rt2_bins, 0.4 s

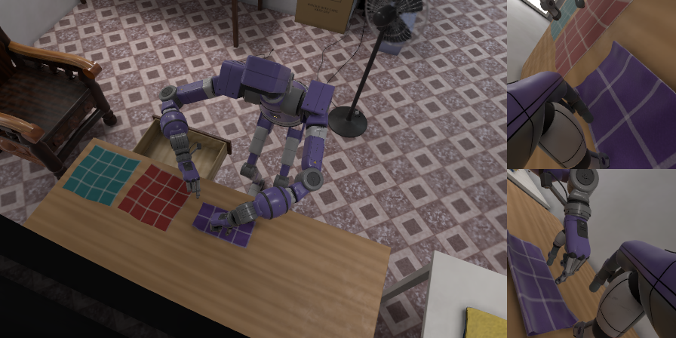R 559 -165 907, 46 23 -86, 55 68 48, 28, tips 15 17 124, 15 76 125, 6 43 74, -10 40 67. L 648 -12 830, 28 0 -96, -2 100 0, 28, tips 15 -17 124, 15 -77 125, 7 -44 74, -10 -40 66. Base. Camera 1076 296 2184, -48 -19 -86, -38 92 1

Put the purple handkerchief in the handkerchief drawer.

0 113 140 122 89 154 169 182 128 128 128 128 128 128 128 128 128 128 128 128 128 128 128 128 128 128 180 128 128 128 128 128 128 128 128 128 128 128 128 128 128 128
